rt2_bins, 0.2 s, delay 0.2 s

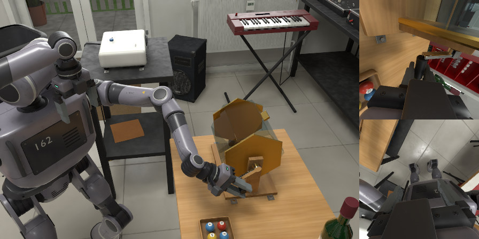R 275 43 1195, 0 0 -100, 0 -100 0, 94. L 718 313 895, 71 47 -53, 39 36 85, 26. Camera 1008 -358 1746, -51 60 -61, 78 63 -3

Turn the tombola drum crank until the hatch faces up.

0 128 128 128 128 128 128 0 139 139 122 146 111 131 192
